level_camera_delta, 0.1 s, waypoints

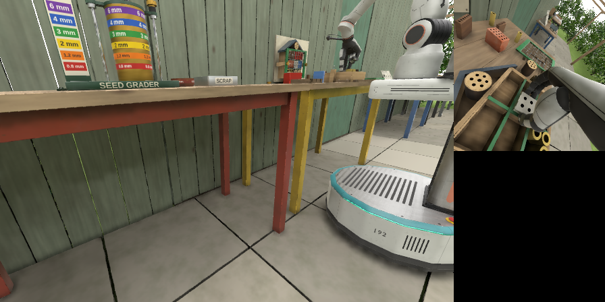R 854 -79 1495, -1 100 1, 77 1 63, 52, tips 22 29 177, 34 103 178, 9 103 178, -15 61 80, -31 60 72. Base. Camera 807, -1 33 94, 100 2 0

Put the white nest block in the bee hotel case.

R500482500500501500505t500497500i500503500m500503500r500500500l501499500 B500500500
